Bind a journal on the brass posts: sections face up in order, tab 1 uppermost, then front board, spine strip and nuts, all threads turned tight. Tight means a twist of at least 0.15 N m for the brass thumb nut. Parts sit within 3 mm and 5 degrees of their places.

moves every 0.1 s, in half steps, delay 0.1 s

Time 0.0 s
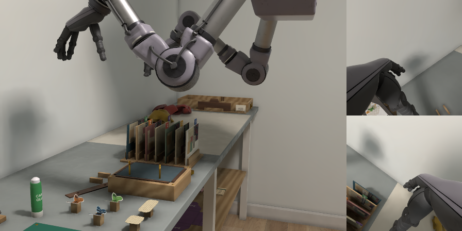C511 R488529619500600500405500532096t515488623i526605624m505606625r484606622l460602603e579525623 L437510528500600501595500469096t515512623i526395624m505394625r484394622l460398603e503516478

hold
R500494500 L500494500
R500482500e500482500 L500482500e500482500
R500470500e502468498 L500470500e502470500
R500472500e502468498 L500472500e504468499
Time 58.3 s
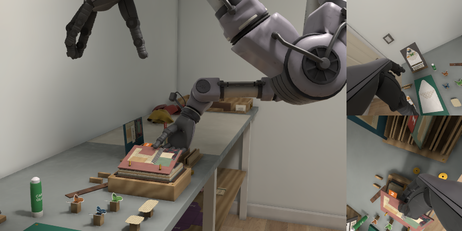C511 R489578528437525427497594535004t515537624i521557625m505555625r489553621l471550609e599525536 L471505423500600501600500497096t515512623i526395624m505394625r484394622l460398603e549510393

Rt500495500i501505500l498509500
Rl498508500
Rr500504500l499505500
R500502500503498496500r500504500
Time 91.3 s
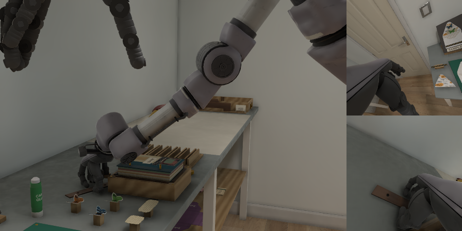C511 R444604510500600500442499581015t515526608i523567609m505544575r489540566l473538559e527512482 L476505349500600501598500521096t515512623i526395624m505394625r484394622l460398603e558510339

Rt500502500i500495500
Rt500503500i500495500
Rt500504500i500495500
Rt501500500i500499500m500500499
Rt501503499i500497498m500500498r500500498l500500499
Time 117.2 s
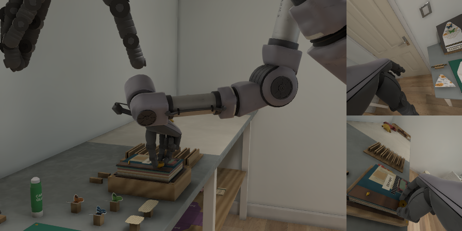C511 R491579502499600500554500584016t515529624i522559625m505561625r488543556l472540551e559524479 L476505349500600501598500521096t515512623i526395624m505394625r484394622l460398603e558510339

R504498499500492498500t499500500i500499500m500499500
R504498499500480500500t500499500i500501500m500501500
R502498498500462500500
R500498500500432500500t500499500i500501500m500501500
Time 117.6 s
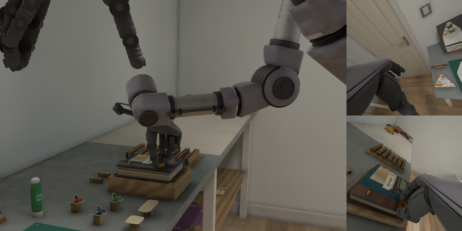C511 R492579501500600500550500587018t515528625i522560626m505562625r488543556l472540551e561525479 L476504349500600501598500521096t515512623i526395624m505394625r484394622l460398603e558510339

R498496500500406500500i500501500m500502500
R500496500500394500500t500495500i500505500m500505500
R498496500500390502500i501508499m500505500r500498505l500499504
R498498502502388502500t500498499m500504500r500499505
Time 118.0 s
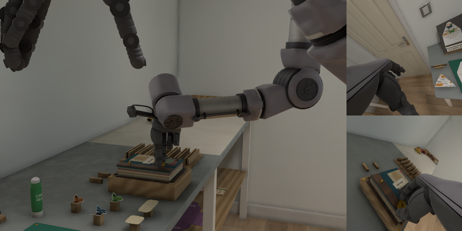C511 R491578501501600499489501599023t515525625i522563626m505564625r488543556l472540551e576525479 L476504349500600501598500521096t515512623i526395624m505394625r484394622l460398603e558510339

R498498500502390502500t500501500i500504500r500499505l500499504
R498500498500388502500t500503500i500501500r500499505l500499504
R500498500498390502500r500499505l500499504
R500498500498390502500r500499504
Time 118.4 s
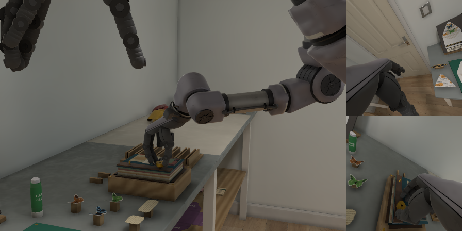C511 R491578501501600501425500566030t515523624i522569625m505568625r488541561l473539555e592522492 L476505349500600501598500521096t515512623i526395624m505394625r484394622l460398603e558510339

R498498498500390502500
R498500498500392502500l500500501
R498498498498390500500
R500498500498390500500
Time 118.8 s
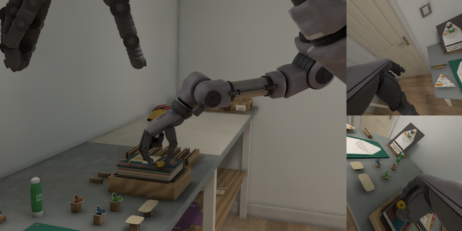C511 R491578501500600501402500481029t515525625i522569625m505568625r489540566l473538559e594515516 L476505349500600501598500521096t515512623i526395624m505394625r484394622l460398603e558510339

R500496500498392500500
R500498498498390498500
R500498498498388498500
R500498498496388497500
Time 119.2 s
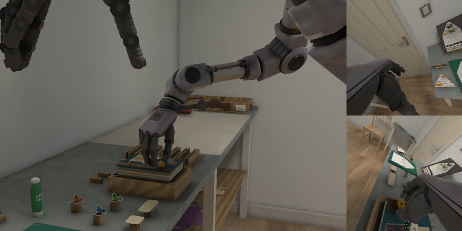C511 R492578501499600502437501422028t515525625i522569625m505568625r489540566l473538559e579507533 L476505349500600501598500521096t515512623i526395624m505394625r484394622l460398603e558510339

R500498500498388498500
R500498500498388498500
R500500498498394498500
R500500498501414496500
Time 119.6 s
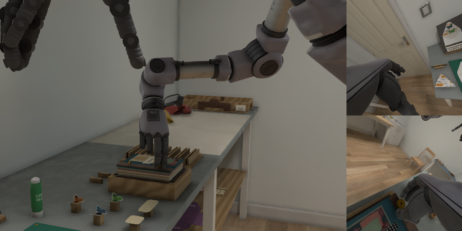C511 R492578501498600501523501403028t515525625i522569625m505568625r489540566l473538559e561511526 L476505349500600500598500521096t515512623i526395624m505394625r484394622l460398603e558510339

R500498498501440496500
R502498500500468498500
hold
hold
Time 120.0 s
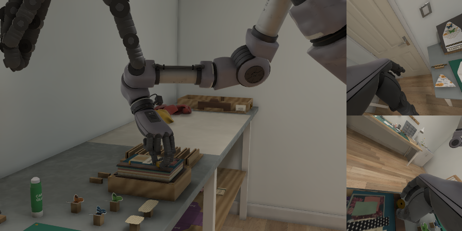C511 R492578500499600499564500423028t515525625i522569625m505568625r489540566l473538559e552515515 L476504349500600501598500521096t515512623i526395624m505394625r484394622l460398603e558510339

hold
R500502500t500503500i500499500m500498500
R500504500500502500500t500506500i500496500m500495500
R500504500500504500500
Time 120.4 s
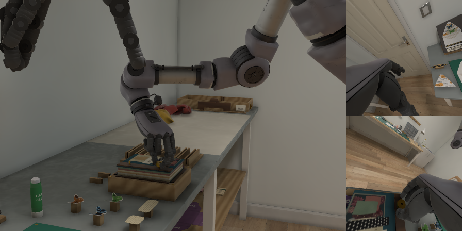C511 R492578500499600500565500424026t515526625i522568625m505567625r489540566l473538559e552515515 L476505349500600501598500521096t515512623i526395624m505394625r484394622l460398603e558510339

Rt500501500i500496500m500495500
R500500500500506500500i500496500m500495500
R500500498500510500500i500496500m500495500
R500500500500522500500i500496500m500495500
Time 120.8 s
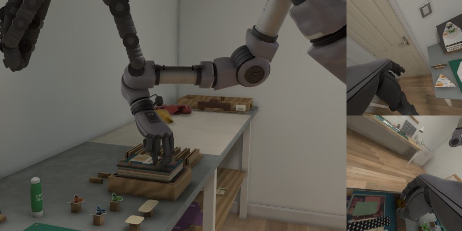C511 R492579500499600500562500421020t515528625i522564625m505561625r489540566l473538559e552515515 L476505349500600501598500521096t515512623i526395624m505394625r484394622l460398603e558510339

R500500500500540500500t500503499i500499500m500499499
R500502502500568500500t501509497i500498499m500498498r500500499l500500499
R498502502500594500500t501515496i500496498m500496497r500500497l500500497
R500500500498608500500t502516496i500494498m500494498
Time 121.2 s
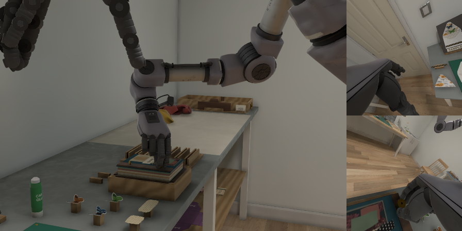C511 R492579500499600501537501407018t515528624i522563625m505560625r489540566l473538559e557513522 L476504349500600501598500521096t515512623i526395624m505394625r484394622l460398603e558510339

R500500500498612502500i499493498m500494498r500500497
R498500500498610502500r500500497l500500498
R498500498500610502500m500494497l500500498
R498500498500610502500r500500497l500500498
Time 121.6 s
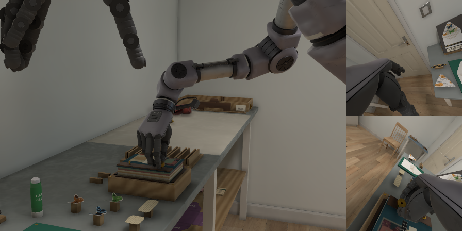C511 R491579501501600501450501413016t514530624i522563625m505559625r489540561l473538556e575507533 L476505349500600501598500521096t515512623i526395624m505394625r484394622l460398603e558510339

R498500498499610504500r500501497l500500498
R498500498499608504500
R498500498500610502500m500495498r500501497l500501498
R496500499502612502500
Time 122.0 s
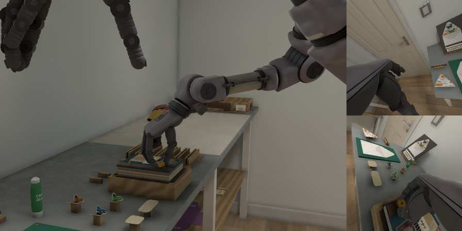C511 R492579501501600499403501476016t514529624i522562625m505559624r488541558l473538554e591512522 L476505349500600501598500521096t515512623i526395624m505394625r484394622l460398603e558510339

R496500499502610502500
R496500499502610502500t503515496r500501499l500501498
R496500499502610500500
R496500499502612500500
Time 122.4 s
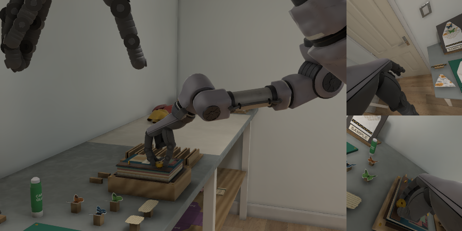C511 R492579501500600499416501554016t514529624i522562625m505559624r488542556l472539552e594521498 L476505349500600501598500521096t515512623i526395624m505394625r484394622l460398603e558510339

R498498500502610500500
R498498500502612500500
R498500502502610498500
R498498502502610498500
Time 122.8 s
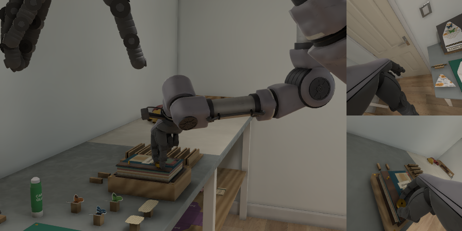C511 R492579501499600499480501598016t514529624i522562625m505559625r488542556l472540551e581525481 L476505349500600500598500521096t515512623i526395624m505394625r484394622l460398603e558510339

R498498502502606498500t505515495r500501500l500501500
R498498502502584498500
R497498504500558498500
R497498504500530498500
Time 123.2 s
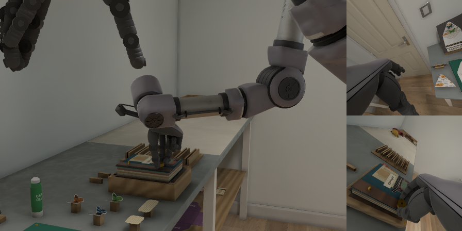C511 R492579501499600500542501591016t515529624i522562625m505559625r488543556l472540551e563525478 L476504349499600500598500521096t515512623i526395624m505394625r484394622l460398603e558510339

hold
hold
hold
R500500502500500500500
hold
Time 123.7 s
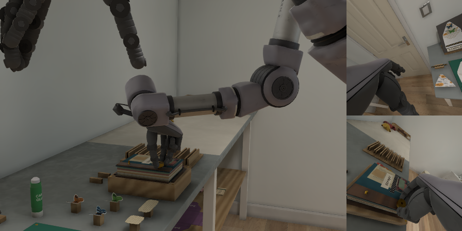C511 R492579501500600500554500584016t515529624i522562625m505558624r488543556l472541551e559524479 L476505349500600501598500521096t515512623i526395624m505394625r484394622l460398603e558510339

hold
hold
R497498506500498500500t501509498i500496499m500498499
R497498508502492500500t500501500i500499500m500499500
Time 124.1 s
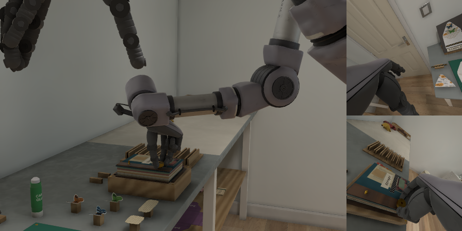C511 R492579501500600499554501584016t516529624i522562625m505558624r488543556l472541551e560524479 L476505349500600501598500521096t515512623i526395624m505394625r484394622l460398603e558510339

R497498508502480500500t500499500i500501500m500501500
R497498506502462500500
R497496504500432500500t501500500i500502500m500501500
R500496500500406500500i500502500m500501500
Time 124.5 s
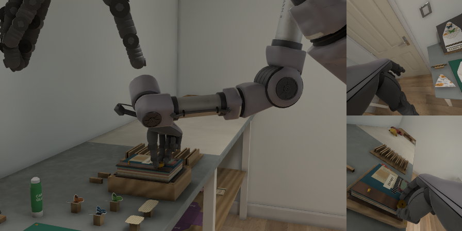C511 R492579502499600500540500591020t515526624i522563625m505560625r488543556l472541551e563525479 L476504349500600501598500521096t515512623i526395624m505394625r484394622l460398603e558510339

R500496500502392500500t501498499i500504500m500504500
R498496500502390500500t500498499m500504499
R498498500500388500500t500498499m500503500
R500500500500388502500
